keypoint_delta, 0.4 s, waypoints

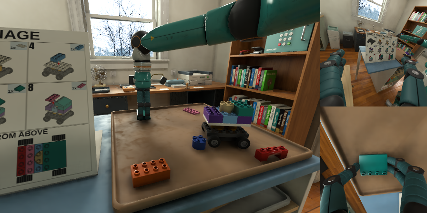R -62 176 505, -2 100 1, 16 1 -99, 60, tips 0 -39 145, 12 38 147, -12 38 147. L -543 -118 -197, 14 19 97, 97 -22 -10, 126, tips 0 75 145, 12 -74 147, -12 -74 147. Base. Head -45 17. Camera 1081, 0 29 96, 100 0 0

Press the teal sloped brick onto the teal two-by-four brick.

R501495499504499483498499518t500526494i500480496m500480496 L500500500 B500500500
